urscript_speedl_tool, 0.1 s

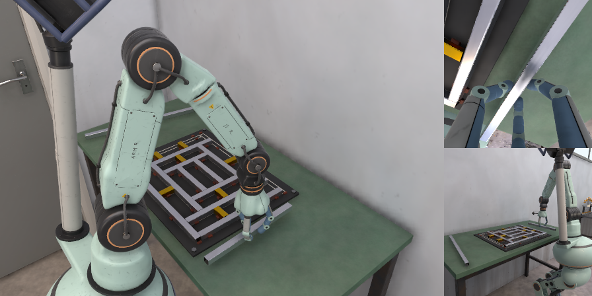R 59 799 776, 1 100 1, 64 0 -77, 28, tips 0 -18 148, 20 13 147, -20 13 147. Base. Camera 844, -2 56 83, 100 3 0

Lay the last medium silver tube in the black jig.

speedl(in_tool([0.000, 0.000, -0.067, 0.00, 0.00, 0.00]), a=5)
rq_move(231)
set_thumb([0.000, 0.000, 0.000])
set_index([0.000, 0.000, 0.000])
set_middle([0.000, 0.000, 0.000])
set_base([0.000, 0.000, 0.00])
